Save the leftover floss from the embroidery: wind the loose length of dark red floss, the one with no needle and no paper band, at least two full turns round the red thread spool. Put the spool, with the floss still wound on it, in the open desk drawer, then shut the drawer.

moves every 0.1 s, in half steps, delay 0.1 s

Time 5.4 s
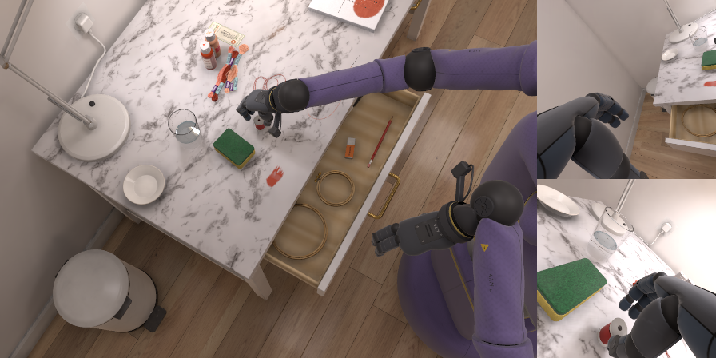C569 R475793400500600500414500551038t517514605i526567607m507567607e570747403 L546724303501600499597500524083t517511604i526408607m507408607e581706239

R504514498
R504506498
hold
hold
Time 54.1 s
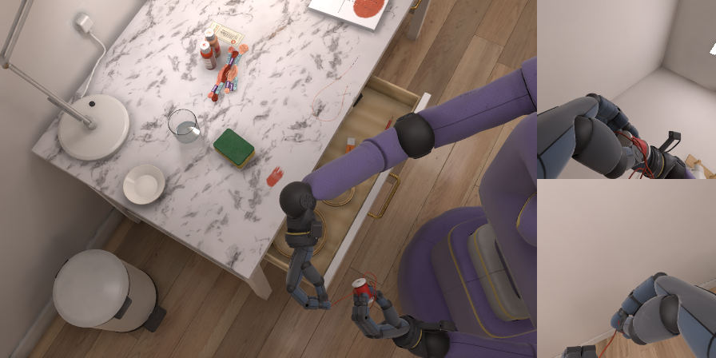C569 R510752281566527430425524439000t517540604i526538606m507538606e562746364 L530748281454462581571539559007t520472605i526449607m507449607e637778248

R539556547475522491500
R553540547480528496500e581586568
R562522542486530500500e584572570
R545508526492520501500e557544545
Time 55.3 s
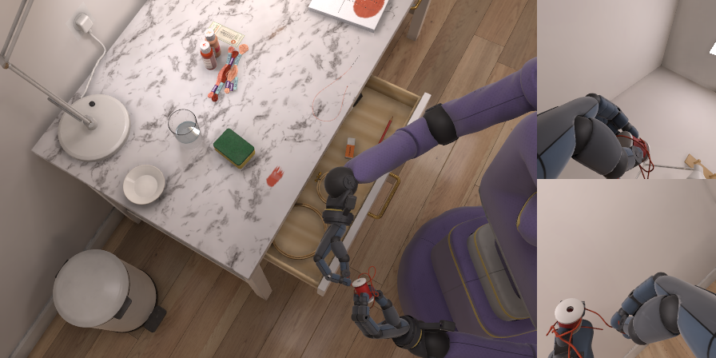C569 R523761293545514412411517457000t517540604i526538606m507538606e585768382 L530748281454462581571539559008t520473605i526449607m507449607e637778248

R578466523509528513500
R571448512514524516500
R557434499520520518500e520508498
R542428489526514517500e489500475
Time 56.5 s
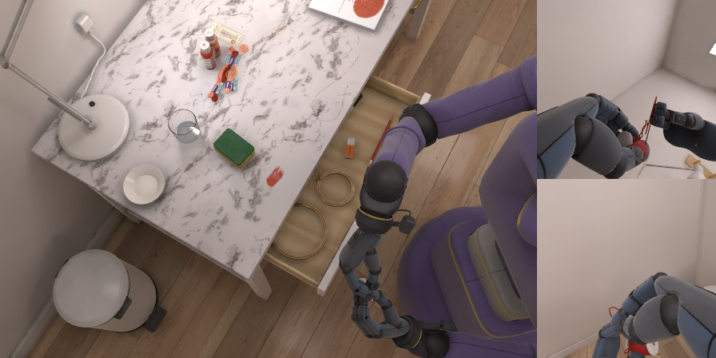C569 R526732281542560432411516458000t517540604i526538606m507538606e563748371 L530748280454462581571539559008t520473605i526449607m507449607e637778248

R436526480494474479500e468450478
R439540489486478478500e485470472 Lt498486496i500511496
R451554502479484477500 Lt499484495i500512494m500507497
R466564512475492477500 Lt499487496i500510496m500506498
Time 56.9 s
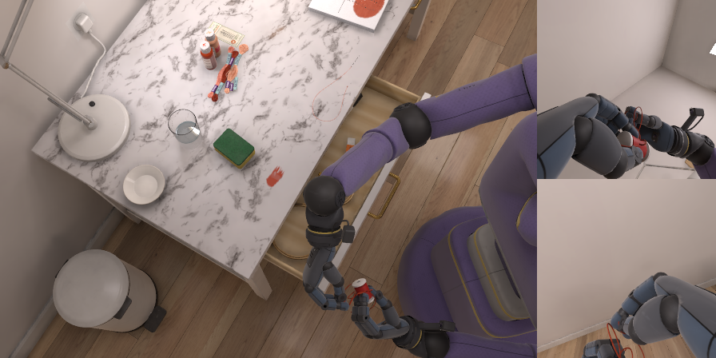C569 R514740278563545437423525441000t517540604i526538605m507538605e559741366 L530748281454462581571539559008t520473605i526449607m507449607e637778248

R483570524472500479500
R500566530472508483500
R520560537473516487500
R535550542475522491500e567580550
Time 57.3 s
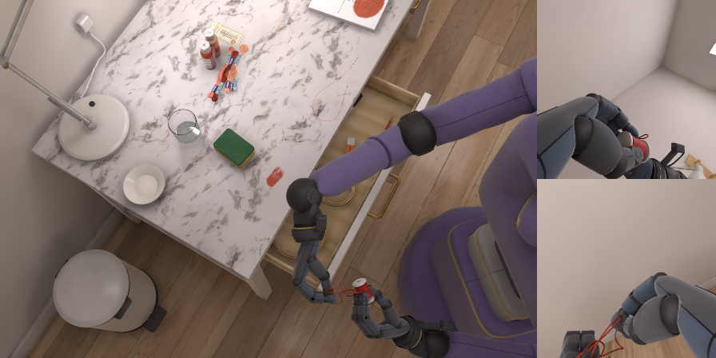C569 R513754284564523426423523440000t517540604i526538605m507538605e567752368 L530748281454462581571539559008t520473605i526449607m507449607e637778248

R549536544478528495500e579578564
R558520541484530500500e585570563
R543508525490520501500e558542539
hold
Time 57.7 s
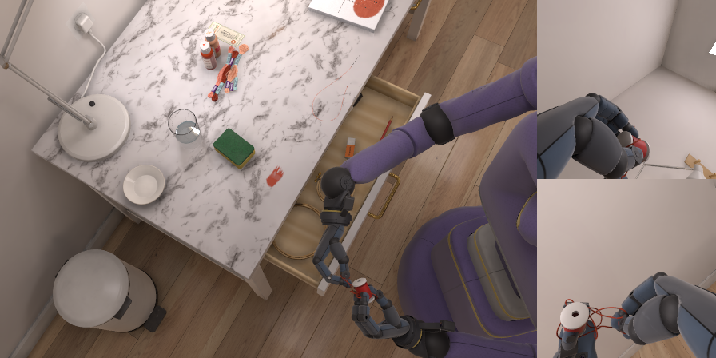C569 R523760292549513414413518454000t517540604i526538605m507538605e583767381 L530748281454462581571540559008t520473605i526449607m507449607e637778248

hold
R502498498
hold
Rt505533477i500478482
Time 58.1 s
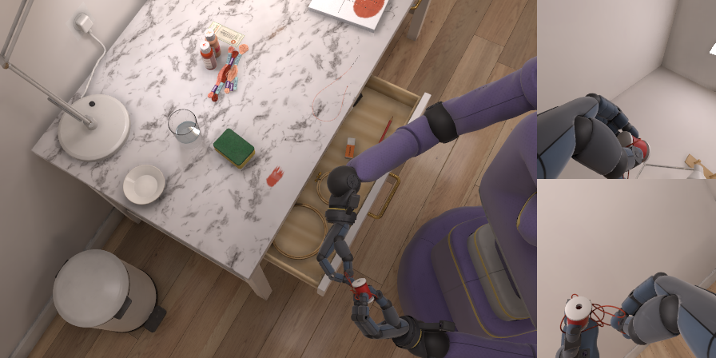C569 R523760292548512413413518454000t517540604i526538605m507538605e583767381 L530748281454462581571539559008t520473605i526449607m507449607e637778248

Rt504525485i500485488m500494495
Rt501503497i500503498m500508500
Rt500485501i500518501m500521503
Rt500480502i500519501m500518502
Rt500476503i500518501m500518501
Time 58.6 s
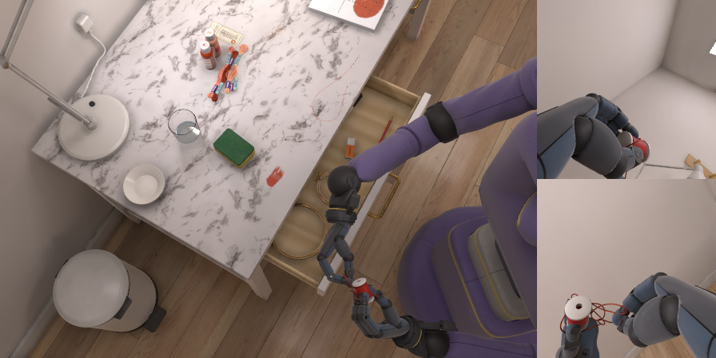C569 R523760292548512413413518454000t517538603i526548606m507548606e583767381 L530748281454462581571539559008t520473605i526449607m507449607e637778248

Rt500485501m500508499
Rt500496500i500502500m500501500
R502498500t500499500i500501500m500501500
R497502508
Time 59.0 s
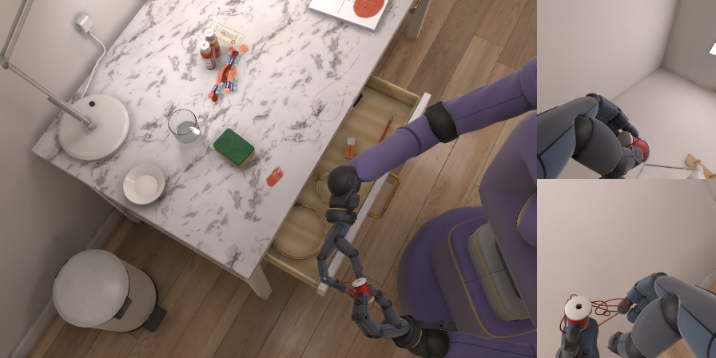C569 R523760292548512413413518454026t517519606i526560607m507560607e583767381 L530748281454462581571539559008t520473605i526449607m507449607e637778248

R492504517t500497500i500504500m500504500
R487504529t500495500i500506500m500506500
R481500538
R476484546
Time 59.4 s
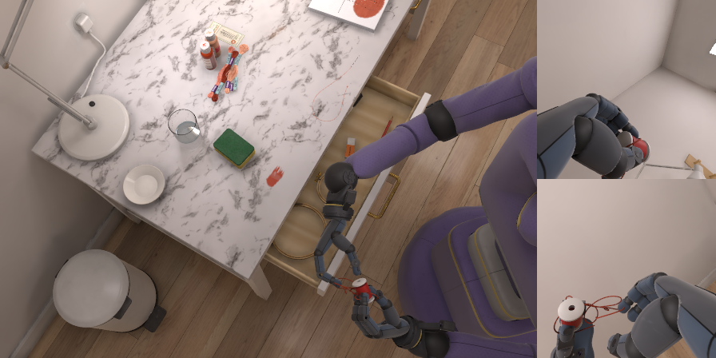C569 R520761296548512413413518454033t517516606i526565607m507565607e582766383 L530748281454462581571539559008t520473605i526449607m507449607e637778248

R474464547502500502500t500496500i500503500m500503500
R486450531509500505500t500496500i500503500m500503500
R501440508517500510500i500503500m500503500
R513440490521500513500t500498500
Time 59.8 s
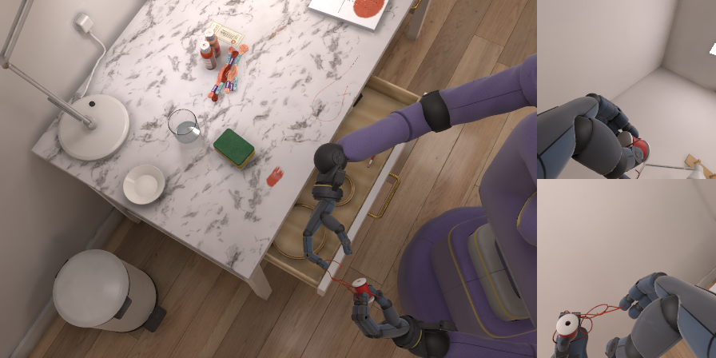C569 R516754304548517414413517455041t517512606i526569607m507569607e578761388 L530748281454462581571539559008t520473605i526449607m507449607e637778248

R518446482521500513500
R516454484517500510500
R514464486513500508500
R509472489509500505500
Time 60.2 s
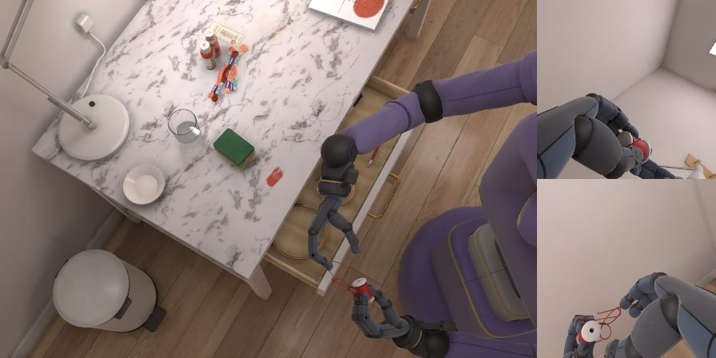C569 R518744301546533418411516457044t517511606i526570607m507570607e573756390 L530748281454462581571539559008t520473605i526449607m507449607e637778248

R507478491508500503500
R505486495
R504494498502500502500
hold
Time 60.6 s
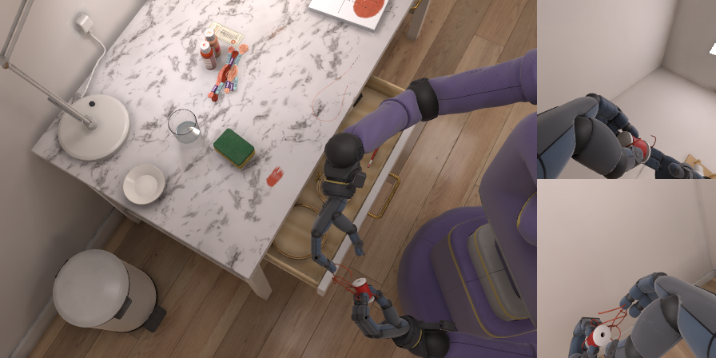C569 R519740300545538419411516458044t517511606i526570607m507570607e571755389 L530748281454462581571539559008t520473605i526449607m507449607e637778248

hold
R489488507
R476480515
R467476520
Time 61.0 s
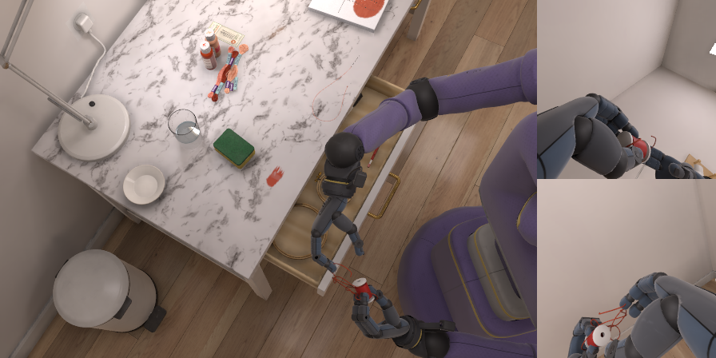C569 R517739301545538419411516458044t517511606i526570607m507570607e569753389 L530748281454462581571539559008t520473605i526449607m507449607e637778248

R467478520
R474480517
R484484512
R508494503
